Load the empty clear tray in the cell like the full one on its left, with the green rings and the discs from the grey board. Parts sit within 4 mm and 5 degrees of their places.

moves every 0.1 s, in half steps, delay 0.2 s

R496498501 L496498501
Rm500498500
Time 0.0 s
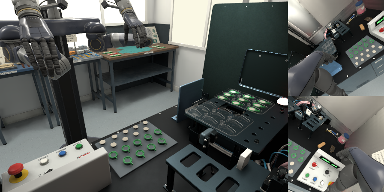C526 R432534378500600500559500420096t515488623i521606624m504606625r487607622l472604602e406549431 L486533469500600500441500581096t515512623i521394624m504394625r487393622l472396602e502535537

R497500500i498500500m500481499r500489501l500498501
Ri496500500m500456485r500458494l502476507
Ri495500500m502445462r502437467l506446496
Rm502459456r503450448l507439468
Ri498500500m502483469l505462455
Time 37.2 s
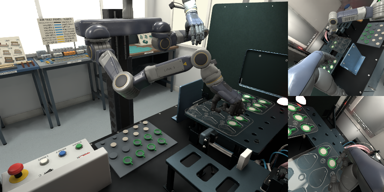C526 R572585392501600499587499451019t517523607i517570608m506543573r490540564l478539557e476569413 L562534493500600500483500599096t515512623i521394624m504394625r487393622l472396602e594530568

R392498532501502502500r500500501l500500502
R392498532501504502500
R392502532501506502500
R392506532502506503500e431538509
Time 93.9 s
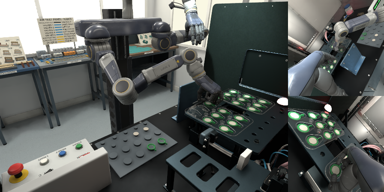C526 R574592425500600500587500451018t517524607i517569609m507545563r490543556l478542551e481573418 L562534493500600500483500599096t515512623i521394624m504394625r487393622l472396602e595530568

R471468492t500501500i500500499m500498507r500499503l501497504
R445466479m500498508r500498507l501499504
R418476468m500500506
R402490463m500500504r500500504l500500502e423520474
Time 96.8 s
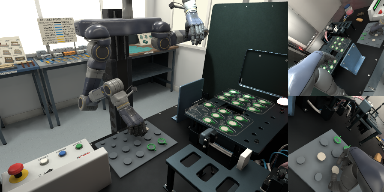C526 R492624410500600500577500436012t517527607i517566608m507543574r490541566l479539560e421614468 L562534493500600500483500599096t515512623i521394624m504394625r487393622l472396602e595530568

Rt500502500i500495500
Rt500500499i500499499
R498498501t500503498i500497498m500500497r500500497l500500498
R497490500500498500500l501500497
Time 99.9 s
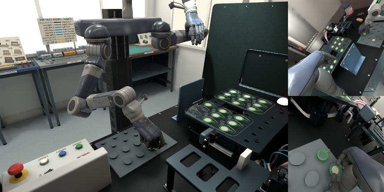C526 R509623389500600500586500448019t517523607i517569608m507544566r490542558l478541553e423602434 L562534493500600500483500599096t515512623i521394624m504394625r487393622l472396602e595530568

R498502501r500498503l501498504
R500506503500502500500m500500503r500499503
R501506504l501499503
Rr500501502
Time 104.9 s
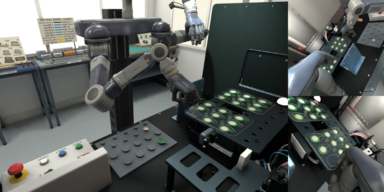C526 R538586409501600500586499450020t517523607i517571608m507544574r490540564l478540557e451579410 L562534493500600500483500599096t515512623i521394624m504394625r487393622l472396602e595530568

R412548511501508502500r500500502e424554540
R421560522500510503500e430562553
R431568529498510501500l500500501e437566568
R438572534500510500500e439568584
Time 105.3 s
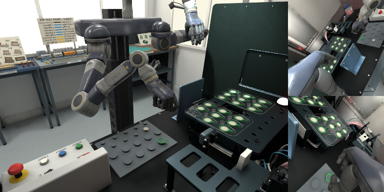C526 R518595410500600500583500444020t517523607i517571608m507544574r490540566l479539559e434591418 L562534493500600500483500599096t515512623i521394624m504394625r487393622l472396602e595530568

R441576534501510502500e443566602
R446578532501508502500e451560615
R463572524500506500500e463546608
R478562515498506501500e475528584
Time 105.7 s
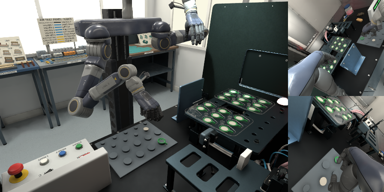C526 R506612417501600500579500438020t517523607i517571608m507544574r490540566l478539560e421606441 L562534493500600500483500599096t515512623i521394624m504394625r487393622l472396602e595530568

R489544506
R496528501
R497514500
hold
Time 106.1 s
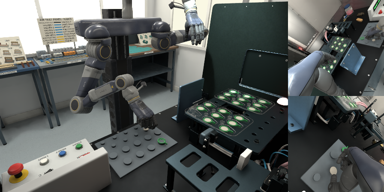C526 R503622419500600500577500436020t517523607i517571608m507544574r490540566l479539560e417609453 L562534493500600500483500599096t515512623i521394624m504394625r487393622l472396602e595530568

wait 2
R498506501t500505500i500494500
R500512503
Ri500494500
R498502501t500502500i501494500
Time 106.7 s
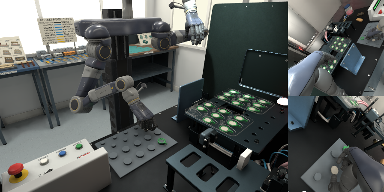C526 R503624419500600500577500436016t517525607i517568608m507544574r490540566l479539560e416609454 L562534493500600500483500599096t515512623i521394624m504394625r487393622l472396602e595530568

Rt500502500i501494500
Rt500501500i500497500
Rt500501498i500498498r500500499
Rt500503497i500497497m500500497r500500497l500500497
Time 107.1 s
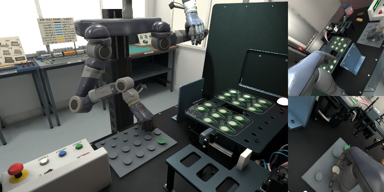C526 R503624419500600500577500436011t517527607i518562609m507544574r490540566l479539560e416609454 L562534493500600500483500599096t515512623i521394624m504394625r487393622l472396602e595530568

R499492498500498500500l501500497
R502480493500494500500t500504499i501494498m500500497r500500497
R519478475500488500500m500500497r500500497l501501498
R535484454500484500500m500500497l500500498
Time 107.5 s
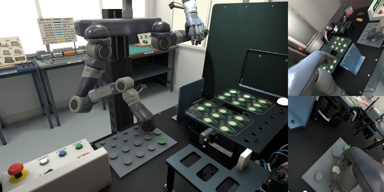C526 R503623419500600500578500437010t517528606i518563608m507544571r490540563l479539557e417609452 L562534493500600500483500599096t515512623i521394624m504394625r487393622l472396602e595530568

R549490436502482499500m500500497r500500497l500500498
R555496428500480497500m500500497r500501497l500500498
R553500432499480498500
R543504445499484498500m500501498l500501498
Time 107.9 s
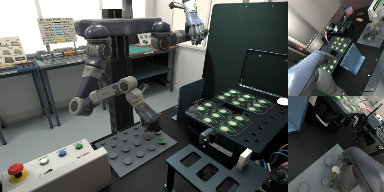C526 R512620408499600501585501447010t517528607i518563609m507544567r490540560l479540555e424603436 L562534493500600500483500599096t515512623i521394624m504394625r487393622l472396602e595530568

R525508467499490498500e510482471
R507512487r500501499e499494493
R499510498499498498500
hold
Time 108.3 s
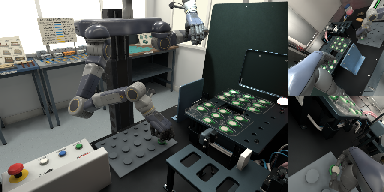C526 R520622398499600500590501456011t517528608i518563609m507545565r490541558l478541552e427599428 L562534493500600500483500599096t515512623i521394624m504394625r487393622l472396602e595530568

hold
hold
Rt500502499i500497499
Rt500500499i500499500
Rt500498500i500502500
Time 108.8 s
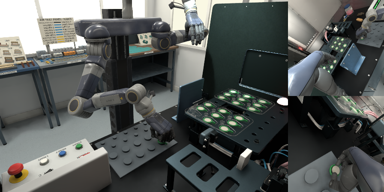C526 R520623398500600500590500457011t517528608i518563609m507545565r490542558l478541552e427599429 L562534493500600500483500599096t515512623i521394624m504394625r487393622l472396602e595530568

Rt500497501i500503500
Rt499495500i499505499
Rt499494499i499509499m500499504r500499504l500500502
Rm500500506l501497503
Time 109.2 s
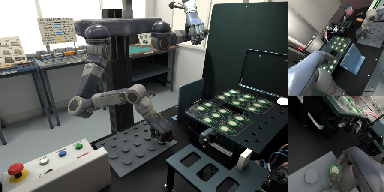C526 R520623398500600500590500457014t517526608i518565609m507545565r490542558l478541552e427599429 L562534493500600500483500599096t515512623i521394624m504394625r487393622l472396602e595530568

Rm499500506l500498505
Ri500501500m499499505r500500502l500499504
Rt500501500r500500502
R498500501r500500502l501500502
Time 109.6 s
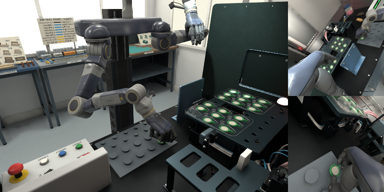C526 R520623398500600500590500457023t516520607i517573608m506544571r490541562l478539556e427599429 L562534493500600500483500599096t515512623i521394624m504394625r487393622l472396602e595530568

R497506502m500500501r500500502l501500502
R498508504500502500500r500500502
Rr500500502
hold
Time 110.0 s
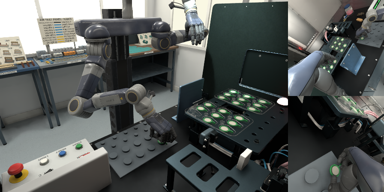C526 R520623398500600500590500457022t516521607i517573608m506543574r490541564l479539559e426600429 L562534493500600500483500599096t515512623i521394624m504394625r487393622l472396602e595530568

hold
Rt501505500i501495500
R498500501
Ri501495500
Rt500501500i500498500
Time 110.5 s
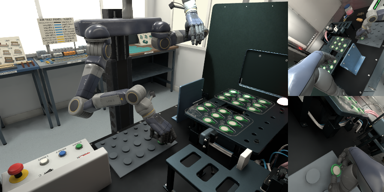C526 R520624398500600500590500456018t517524607i517570608m506543574r490540566l479539560e426600430 L562534493500600500483500599096t515512623i521394624m504394625r487393622l472396602e595530568

Rt500499499i500498499
Rt500502498i500496498m500500497r500500498l500500498
R498490501t500504498i501494498r500500497l501500497
R498478501m501500497
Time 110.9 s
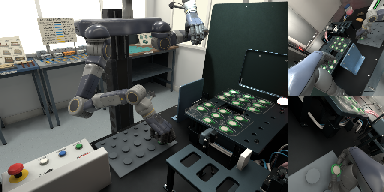C526 R520624398500600500590500456016t517524606i517568607m506543573r490540565l479539559e426600430 L562534493500600500483500599096t515512623i521394624m504394625r487393622l472396602e595530568

R503456500t500506498i501493498m501500497r500500497l501500497
R508436501500502500500m500500497r500500497
R520418502t500507498m500500497l500500497
R530408502500502500500m500500497r500500497e538444439
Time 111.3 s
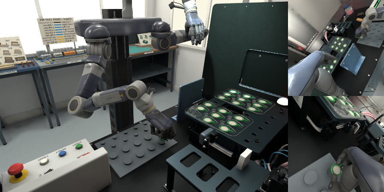C526 R521615398500600500589500455016t517524607i517568608m507543569r490540561l479539556e429597425 L562534493500600500483500599096t515512623i521394624m504394625r487393622l472396602e595530568

R537404504500502500500e547436437
R541406506500504500500m500500497r500501497l500501498e555436444
R554416513e566440455
R569432522500502500500e576444467
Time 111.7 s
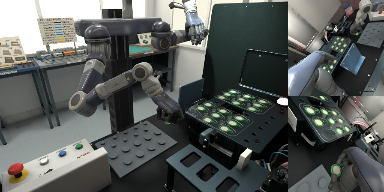C526 R528598399500600500589500454016t517524607i517568608m507543566r491540559l479539554e435587415 L562534493500600500483500599096t515512623i521394624m504394625r487393622l472396602e595530568

R580462531500502500500m500501498r499501499l500501499e580458482
R585492537499502498500e576474496
R570518531499502498500
R546532522m500501500r500501499l500501499
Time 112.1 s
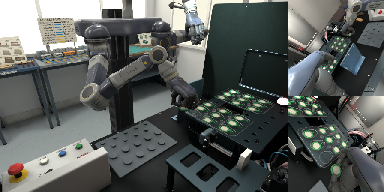C526 R546586405500600500588500452016t517524607i517568608m506544563r490542557l479541552e456574408 L562534493500600500483500599096t515512623i521394624m504394625r487393622l472396602e595530568

R520530512
R504520505
R498510501
R497504500
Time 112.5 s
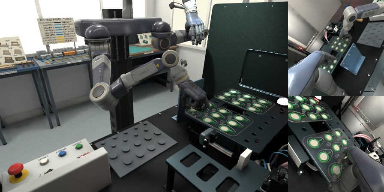C526 R553592408500600500588500452017t517524607i517568608m506545563r490542556l478542551e460576410 L562534493500600500483500599096t515512623i521394624m504394625r487393622l472396602e595530568

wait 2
Rt500505498i501495498
R496496501t500502499i500498499
Rt500499500i500501500
R498496501t500497500i500502500
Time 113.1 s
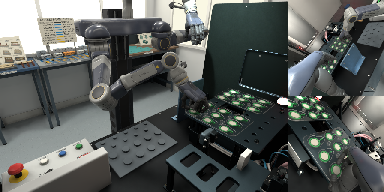C526 R553593408500600500588500452017t517524607i517568608m506545563r490542556l478542551e460576410 L562534493500600500483500599096t515512623i521394624m504394625r487393622l472396602e595530568

R498490501t500496501i500504500
R497478500t499492501i499509500m500499504r500498502l500499501
R492460499t499494500m500498507r500498506l501498505
R485446497m500498508l500499504
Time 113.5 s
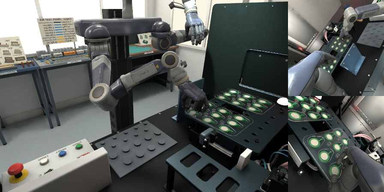C526 R552591408500600500588500452022t517521607i517571608m506545563r490542556l478542551e460575410 L562534493500600500483500599096t515512623i521394624m504394625r487393622l472396602e595530568

R469436494m500500506l500499503e492468483
R451432490m500500504r500500502l500500502e479466481
R439436487r500500502
R432442485r500500502l501500502
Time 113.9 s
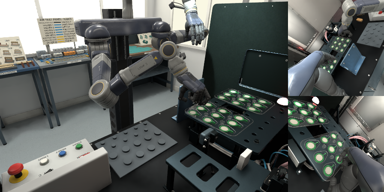C526 R548579407500600500588500452029t516516607i516578608m506543572r490540562l478540555e459569406 L562534493500600500483500599096t515512623i521394624m504394625r487393622l472396602e595530568

R431446483m500500501r500500502
R434448484r500500502l500500502
R444458488r500500502l500500502
R460470491
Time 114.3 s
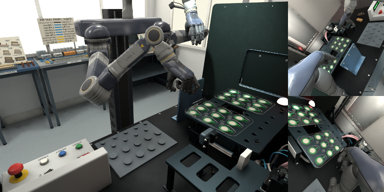C526 R534567403501600500588499452029t516516607i516578608m506543574r490540564l479540557e451565404 L562534493500600500483500599096t515512623i521394624m504394625r487393622l472396602e595530568

R479484496
hold
hold
R498500501500502500500
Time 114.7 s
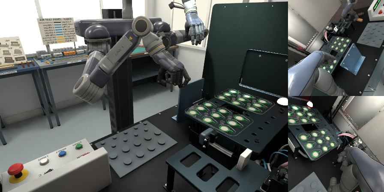C526 R527561401500600500588500452029t516516607i516578608m506543574r490540566l478540559e448564403 L562534493500600500483500599096t515512623i521394624m504394625r487393622l472396602e595530568

hold
hold
hold
hold
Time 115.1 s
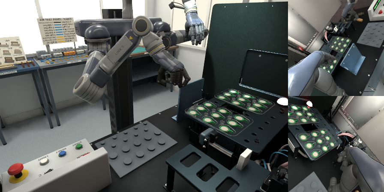C526 R527562401500600500587500451029t516516607i516578608m506543574r490540566l478540559e448564403 L562534493500600500483500599096t515512623i521394624m504394625r487393622l472396602e595530568

hold
hold
hold
hold
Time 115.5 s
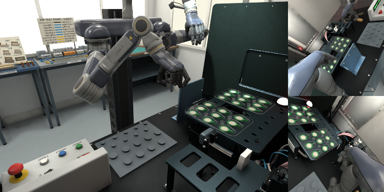C526 R527562401500600500587500451029t516516607i516578608m506543574r490540566l478540559e448564403 L562534493500600500483500599096t515512623i521394624m504394625r487393622l472396602e595530568

hold
hold
hold
hold
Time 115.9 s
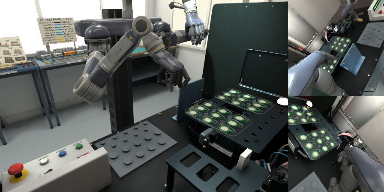C526 R527562401500600500587500451029t516516607i516578608m506543574r490540566l478540559e448564403 L562534493500600500483500599096t515512623i521394624m504394625r487393622l472396602e595530568

done
